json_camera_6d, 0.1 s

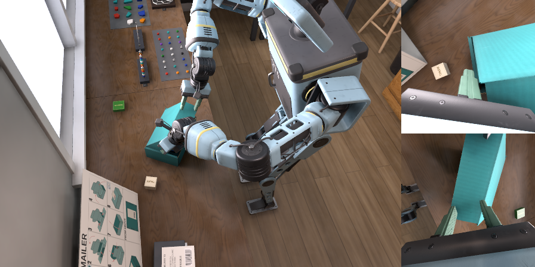R -48 -111 1360, -29 68 68, -94 -6 -34, 50. L -148 69 1318, -44 43 79, 63 -48 61, 0. Base. Camera 1252, 3 -57 -82
{"right": {"position": [-0.048, -0.111, 1.360], "rotation": [0.185, 0.732, -0.655, -0.939, -0.064, -0.337], "gripper": 0.050}, "left": {"position": [-0.148, 0.069, 1.318], "rotation": [-0.644, -0.762, 0.062, 0.627, -0.481, 0.613], "gripper": 0.000}, "base": [0.000, 0.000, 0.000]}

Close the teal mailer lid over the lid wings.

{"right": {"position": [-0.048, -0.111, 1.360], "rotation": [0.185, 0.731, -0.656, -0.939, -0.065, -0.337], "gripper": 0.050}, "left": {"position": [-0.164, 0.049, 1.341], "rotation": [-0.548, -0.826, 0.130, 0.745, -0.412, 0.524], "gripper": 0.000}, "base": [0.000, 0.000, 0.000]}
